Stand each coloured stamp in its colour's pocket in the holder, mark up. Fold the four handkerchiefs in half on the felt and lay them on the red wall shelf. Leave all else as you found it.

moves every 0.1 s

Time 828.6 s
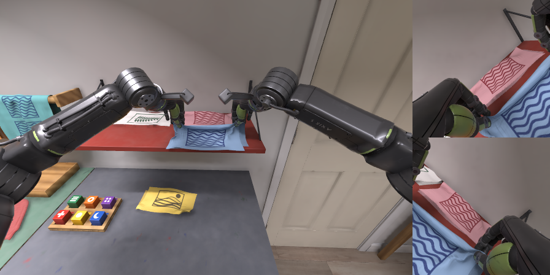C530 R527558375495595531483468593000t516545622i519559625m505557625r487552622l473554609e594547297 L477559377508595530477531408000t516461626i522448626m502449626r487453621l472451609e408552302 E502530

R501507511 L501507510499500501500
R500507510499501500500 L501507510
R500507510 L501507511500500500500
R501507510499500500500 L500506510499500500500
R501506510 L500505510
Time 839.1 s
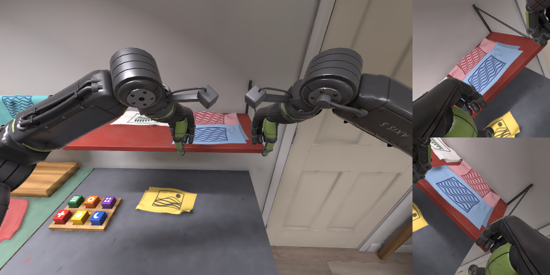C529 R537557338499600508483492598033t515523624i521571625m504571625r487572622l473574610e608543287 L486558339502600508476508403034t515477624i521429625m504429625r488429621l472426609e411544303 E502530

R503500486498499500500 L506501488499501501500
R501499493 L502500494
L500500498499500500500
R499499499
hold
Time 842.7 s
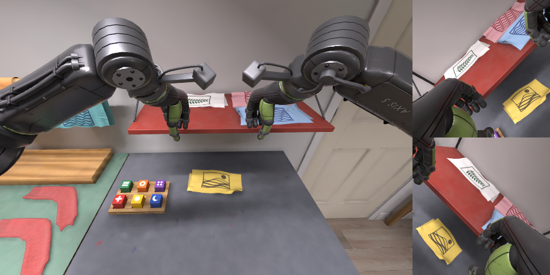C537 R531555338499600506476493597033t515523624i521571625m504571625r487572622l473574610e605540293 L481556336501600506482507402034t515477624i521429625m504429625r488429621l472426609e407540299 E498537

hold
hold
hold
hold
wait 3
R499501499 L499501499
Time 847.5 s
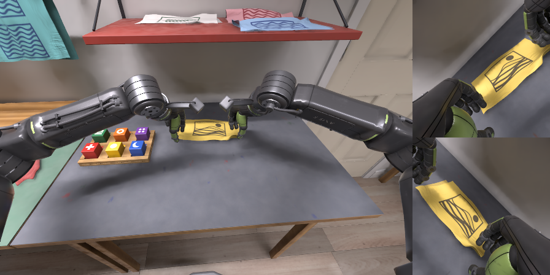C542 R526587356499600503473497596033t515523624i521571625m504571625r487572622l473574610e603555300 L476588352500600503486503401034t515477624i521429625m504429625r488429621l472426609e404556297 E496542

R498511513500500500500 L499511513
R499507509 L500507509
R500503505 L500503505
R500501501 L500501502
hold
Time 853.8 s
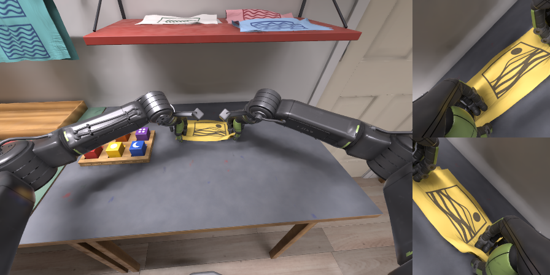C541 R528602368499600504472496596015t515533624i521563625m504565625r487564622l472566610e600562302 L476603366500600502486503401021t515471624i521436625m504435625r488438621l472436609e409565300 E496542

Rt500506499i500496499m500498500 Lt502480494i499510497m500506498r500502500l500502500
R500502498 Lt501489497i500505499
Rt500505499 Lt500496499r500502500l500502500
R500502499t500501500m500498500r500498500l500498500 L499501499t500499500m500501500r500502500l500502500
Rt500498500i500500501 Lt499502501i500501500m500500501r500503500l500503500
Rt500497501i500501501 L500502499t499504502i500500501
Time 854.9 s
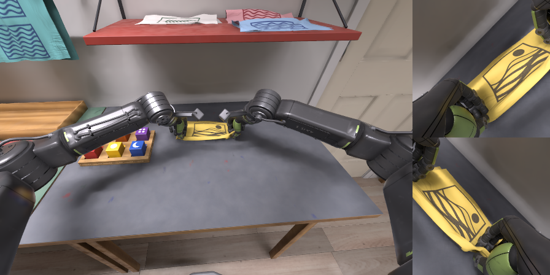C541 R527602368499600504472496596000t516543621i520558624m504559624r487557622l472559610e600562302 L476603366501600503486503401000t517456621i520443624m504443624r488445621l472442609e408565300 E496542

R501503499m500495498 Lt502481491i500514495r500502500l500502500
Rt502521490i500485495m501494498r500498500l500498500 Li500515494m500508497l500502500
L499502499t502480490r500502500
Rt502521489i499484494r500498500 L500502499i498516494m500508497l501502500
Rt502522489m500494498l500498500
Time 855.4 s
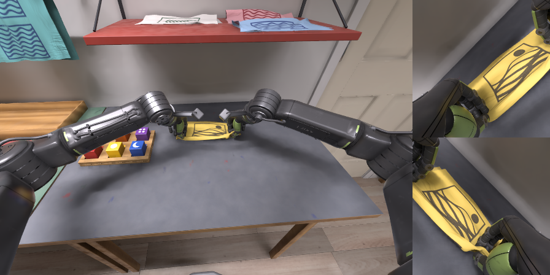C541 R527602368499600504472496596000t517544622i520558625m505558624r487555622l472557610e600562302 L476603366501600503486503401000t517456621i521443625m504445624r488447621l472446609e408565300 E496542

Ri499483494 Lr500501500
Lt502479490m501507497r500501500l500501500
Rm500493498r500499499 Li500517493
Rt502523488m500493497r500498499 Lr500501500l500501500
Lt502479489m500508497
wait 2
Lt502478489r500501500l500501500
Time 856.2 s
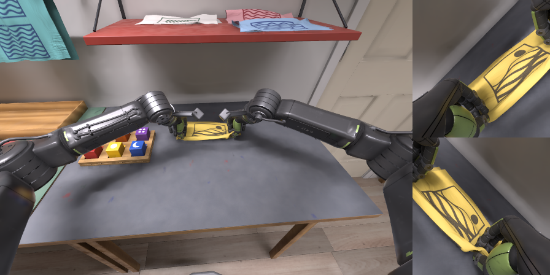C541 R527602368499600504472496596000t517543622i521558625m504557624r487553621l472555610e600562302 L476602366501600503486503401000t517455622i521443625m503447624r488449621l473448609e409565300 E496542

hold
Li499518493
R501502498 L499502498
R500501498 L499500498500499500500
R500498498i498483493 L499497498m501507497r500501500l500501500
R500494497500501500500 L499494497t502483491i500516493
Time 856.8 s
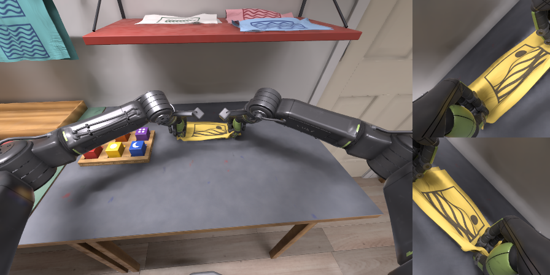C542 R527601368499600503472497596000t517544622i521558625m504557624r487553621l472555610e600562302 L476602366501600503486503401000t516450620i520445625m504449624r488450621l473448609e408564299 E496542

R501491497 L499491497501500500500i500517493
R501489498 L499489497
R500491498501500500500 L499491498501500500500r500501500
R499494498 L500493498501500500500l500501500
R499496499
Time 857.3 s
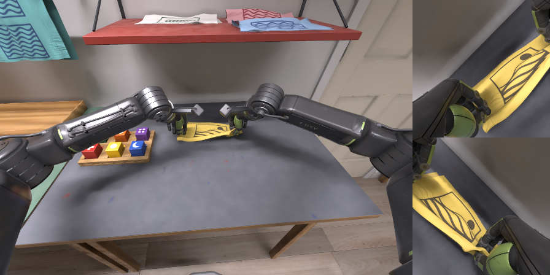C542 R528597367499600504473495596000t516544622i519558625m504556624r487552621l472555610e600560302 L476598365500600505486505401000t516447619i525446625m504452622r488451621l472450609e408563299 E496542

hold
hold
Lr500498500l500497500
hold
Lt502487493r500497500
L500498499t500498499i496509497m500498501r499496500l500497500
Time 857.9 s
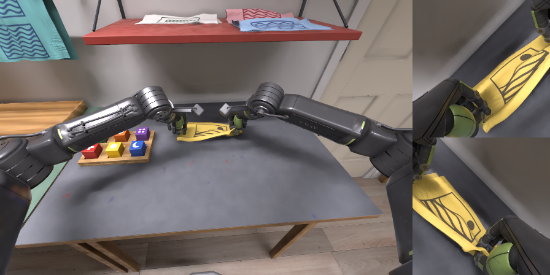C542 R528597367499600504473496596000t516544622i519558625m504556624r487552621l472555610e600560302 L476598365500600505486505401000t516447619i525446625m504452622r488450621l472447609e408563299 E496542

L500497498t499515504i497496500m500492502r500493500l500491500
L500496498t498522504i498491501m500486503r500493500
L500496498499500500500t498523504i500490501m500484503r500492500l500492500
L500496498t499518502i500489500m500487501r500488500l500490500
L501497498t500511501i500492500m500490501r500488500l500490500
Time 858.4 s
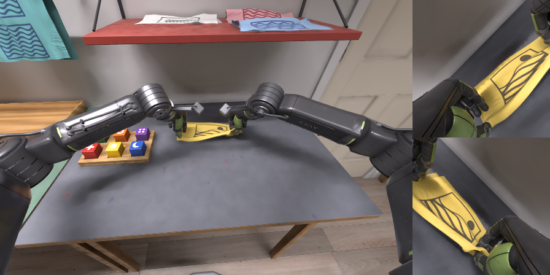C542 R528597367499600504473496596000t516544622i519558625m504556624r487552621l472555610e600560302 L476597364500600504486504401020t514471623i522435626m504436625r488438621l472436609e408562299 E496542

L501498498t501508500i499492499m500491500r500490500l501491500
L501498497499500500500t500507500i499493500m500492500r500492500l500491500
Lt501504501
L500499498
hold
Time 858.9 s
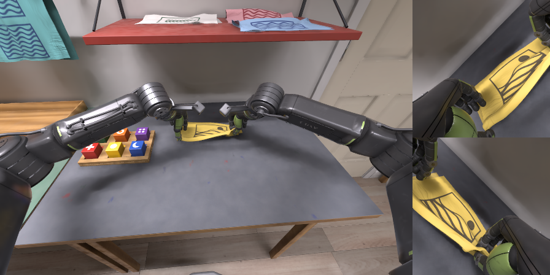C542 R528597367499600504473496596000t516544622i519558625m504556624r487552621l472555610e600560302 L476596363500600503486503401040t515480625i521425626m504426625r488426621l472423610e408562299 E496542

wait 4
L500500499
L500502499
L500505499
L500508499
L500509499
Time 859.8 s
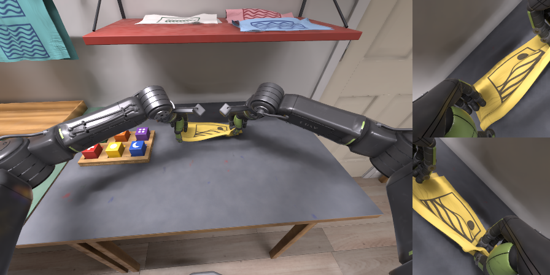C542 R528597367499600504473496596000t516544622i519558625m504556624r487552621l472555610e600560302 L477599363500600503486503401040t515480625i521425626m504426625r488425621l472423610e408563299 E496542

L500508499
L499505499500501500500
L499503499
hold
hold
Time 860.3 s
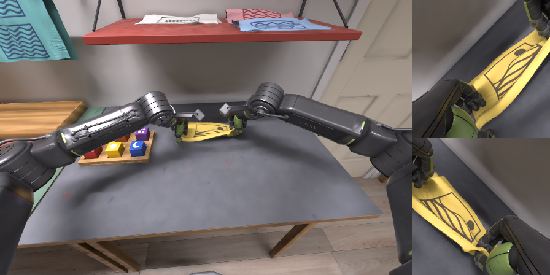C542 R528597367499600504473496596000t516544622i519558625m504556624r487552621l472555610e600560302 L476602363500600503485503401040t515480625i521425626m504426625r488425621l472423610e408565299 E496542

hold
L500499499
L500500499
L500501499
L500501499
L500501499
L500501499
L499502499
hold
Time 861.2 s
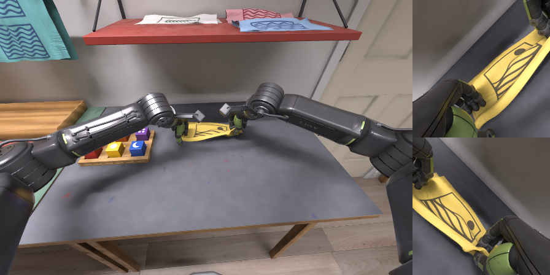C541 R528597367499600504473496596000t516544622i519558625m504556624r487552621l472555610e600560302 L476603364500600503485503401040t515480625i521425626m504426625r488425621l472423610e408565299 E496542

Lt500501499
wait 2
L500501499i500502499r500503500l500504500
Lt500495500i500504499m500501500r500506500l500507500
Lt501488499i500508499m500503500
Lt501481496i500510498m500505499
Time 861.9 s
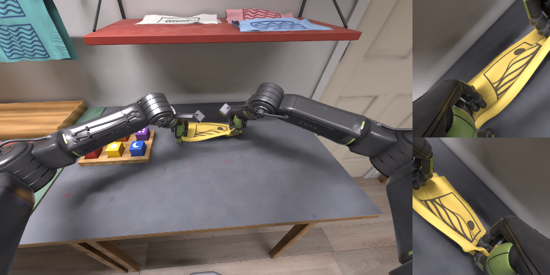C541 R528597367499600504473496596000t516544622i519558625m504556624r487552621l472555610e600560302 L477603364500600502485502401031t515476624i521431625m504427625r488431621l472429610e408565299 E496542

Lt501480496i500509498m500505499r500502500
Lt499507502i500495501m500500501r500496500l500496500
L500501499t499511503i500494502m500498501r500499500l500499500
Lt499512503m500500501r500498500l500498500
Lt500504501i500501500m500503500r500502500l500502500
Lt500499500m500501500r500505500l500505500
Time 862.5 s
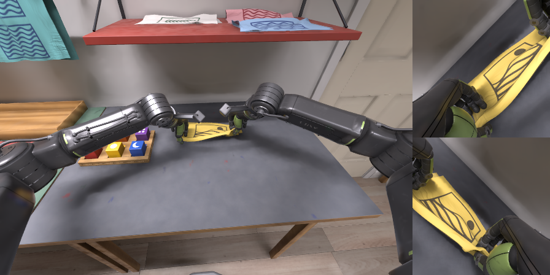C541 R528597367499600504473496596000t516544622i519558625m504556624r487552621l472555610e600560302 L477603364500600503486503401026t515471623i521432625m504430625r488430621l472428610e408566299 E496542

Lt500494499i500504499m500502499
L499501498t501486496i500507498m500503499r500504500
Lt502478493i499511497m500506498
Lt502481494i499509498r500502500l501502500
Lt501495499i500503500m500503500
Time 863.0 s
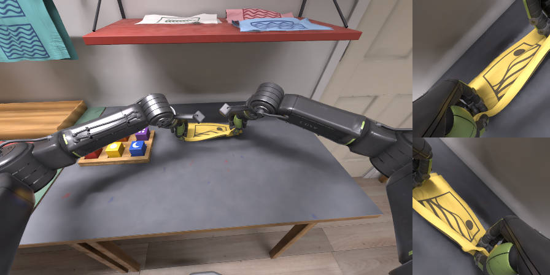C542 R528597367499600504473496596000t516544622i519558625m504556624r487552621l472555610e600560302 L477603364500600503485503401003t517455619i520441623m504434624r488435621l472433610e408566299 E496542

L499500499t499501501r500503500l500503500
L499501499t499504502i500500501r500503500l500503500
Lt499506503i500499501r500503500
Lm500502501l500502500
Lr500502500l500502500
Lt500498499i500500501m500502500
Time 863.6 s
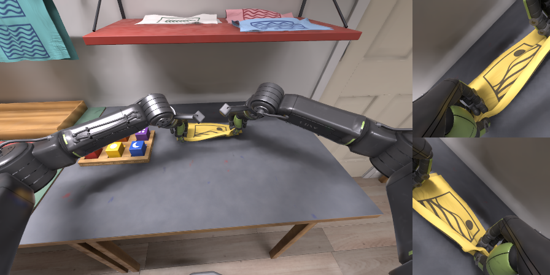C541 R528597367499600504473496596000t516544622i519558625m504556624r487552621l472555610e600560302 L477603364500600503485503401009t516462623i521440624m504435625r488440621l472438610e408566299 E496542

Lt501488496i500505499m500505499r500502500l500502500
Lt502479491i500511496m500508498
Lt502479490i500512495m500508498
L499501499i499512495r500501500l500501500
Lt501482491m501508497
L499501498t501481491i499513495m501508497r500501500l500502500
Lr500501500
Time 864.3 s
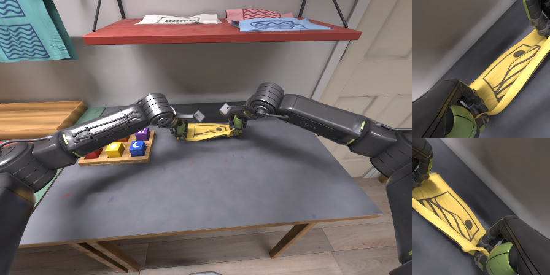C541 R528597367499600504473496596000t516544622i519558625m504556624r487552621l472555610e600560302 L477603364500600503485503401001t517455621i521441624m504437625r488442621l472441610e408566299 E496542

Lm500509497r500501500
Li499514495r500501500
Lt501481490r500501500
Li499515495m501508497r500501500l500501500
Lt502481490r500501500
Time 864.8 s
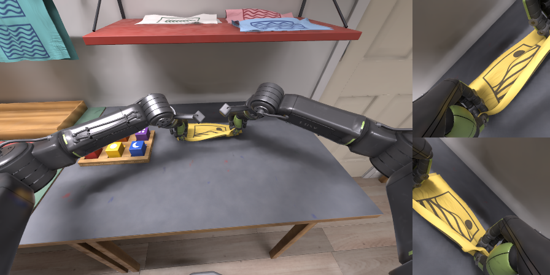C541 R528597367499600504473496596000t516544622i519558625m504556624r487552621l472555610e600560302 L477603364500600503485503401000t517455621i521441625m504443623r488444621l472442610e408566299 E496542

Lr500501500
Lt502480490i499516494m500504498r500502500l500501500
L499500499
R500498499 L499499499l500501500
R500497499 L498497499m501505499
R499496498 L498494498500499500500
R499495498 L499491498501499500500t502479490
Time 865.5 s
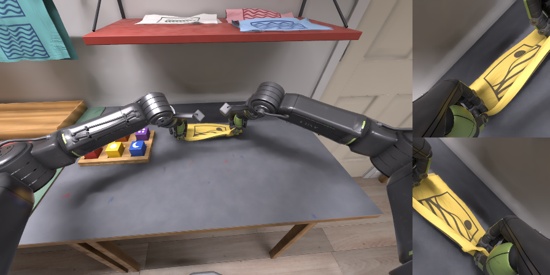C542 R528596367499600504473496596000t516544622i519558625m504556624r487552621l472555610e600560302 L476602363500600503486503401000t516454621i520441625m504444624r488446621l472444610e408565299 E496542

R500493498 L500488498i500517494l501501500
R500492497501500500500 L500486497501500500500m500505498r500501500
R500492496 L500485495502500500500t502478489i500518493l500502500
R500491494501500501500 L500486493i500518493r500502500
R500489492502500501500 L500486492502500499500m500506498
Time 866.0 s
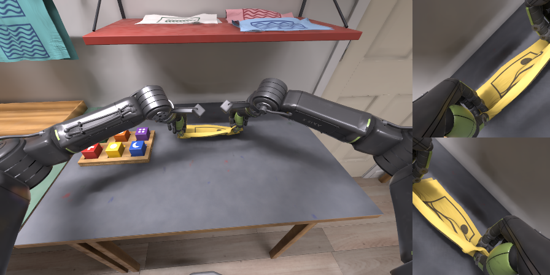C542 R528593365498600505473494596000t516544622i519558625m504556624r487552621l472555610e601558301 L477595362500600505486505401000t517454622i521441626m504445624r488447621l472445610e407563299 E496542

R500488489503500500500 L500485490503500499500i499519493
R501486487503500500500 L500484487503500500500l500501500
R501485486503500501500 L501484485503500500500t502478488r500501500
R501484485503500501500 L501484485503500499500t502477488i499520492m501504498
R501483484503500501500 L500483484503500499500
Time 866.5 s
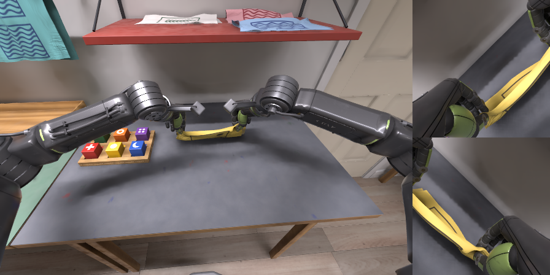C542 R528586359497599511473488596000t516544622i519558625m504556624r487552621l472555610e605556299 L477587355501599511486511402000t516454622i520441626m504447624r488449621l472447610e404560297 E496542

R501483484503500501500 L500482484503500500500
R501482484503500501500 L501482483503500500500e495490498
R501481484503500501500 L501482483503500499500e497488498
R501480484503500501500 L500480484504500499500
R501478485503500501500 L500478485504500500500
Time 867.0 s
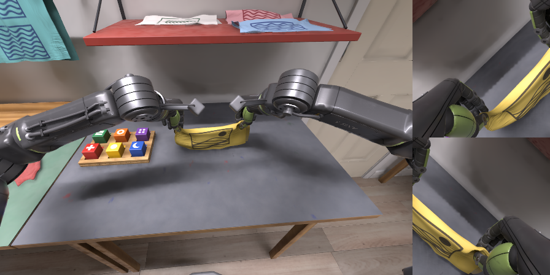C541 R529576351495598518473482595000t516544622i519558625m504556624r487552621l472555610e608553295 L478578347503598518487518403000t516453622i520441626m504447624r488449621l472447610e402556296 E496542

R501477486503500501500 L501478486503500500500
R500474487503500501500 L501474487503500500500
R500474488503500501500t503523489 L500474488503500500500
R500477489503500500500 L500476489503500499500
R500481491502500500500i501482493 L500481491502500499500
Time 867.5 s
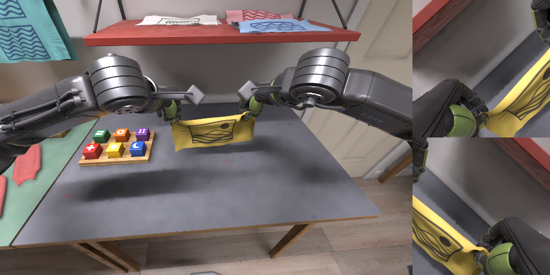C541 R529564344493597523474476593000t516544622i519558625m504557624r487552621l472555610e610548294 L478565341503597524487524404000t516453622i520441626m504447624r488449621l472447610e402549296 E496542

R500486494l501499500 L500487494501500500500
R500491496501500500500 L500492497
L500496498501500500500
hold
hold
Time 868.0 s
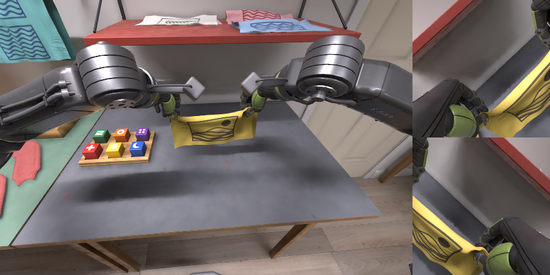C541 R529560343493597525474474593000t516544622i521558626m504557624r487552621l473554610e610546294 L478561339503597525487526404000t516453622i520441626m504447624r488449621l472447610e402547296 E496542

hold
hold
hold
hold
hold
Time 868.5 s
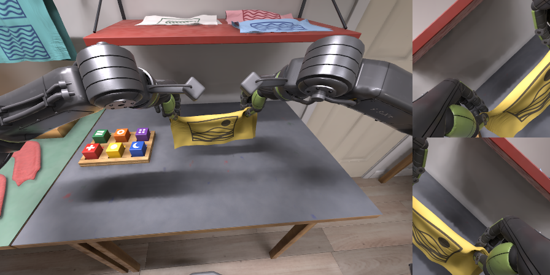C541 R529560343493597525474474593000t516544622i521558626m504557624r487552621l473554610e610546294 L478561339503597525487526404000t516453622i520441626m504447624r488449621l472447610e402547296 E496542

hold
hold
hold
hold
hold
R499495499 L499495499
